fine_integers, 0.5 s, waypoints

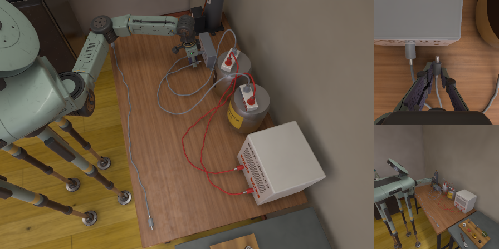R 795 14 36, 15 -6 -99, -35 -94 0, 17. Base. Camera 279 -676 1100, 24 36 -90, 82 -57 -1
79543,1374,3618,30526,-5514,2405,1748,0,0,0

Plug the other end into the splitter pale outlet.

78026,1804,2135,30525,-5488,2330,972,0,1,-1
